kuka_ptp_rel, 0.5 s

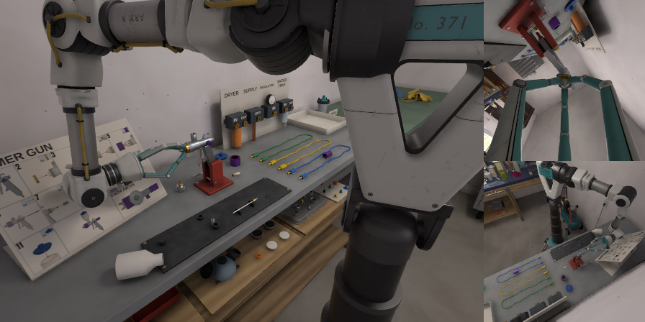R joints 24 97 -103 96 114 -101 161, -211 -566 185, -91 42 0, -17 -36 92, 15, tips 0 -13 198, 13 7 199, -12 8 198. Torso joints 502. Base. Camera 409 -103 530, -82 -34 -46, -37 93 -2

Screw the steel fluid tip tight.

PTP_REL {A1 0.07, A2 0.07, A3 -0.03, A4 -0.08, A5 0.04, A6 0.14, A7 -41.14}
GRIP(21.0)
SET_thumb({thumb_x 0.0, thumb_y -4.1, thumb_z 0.7})
SET_index({index_x 5.1, index_y 2.5, index_z 1.1})
SET_middle({middle_x -4.5, middle_y 3.2, middle_z 1.2})
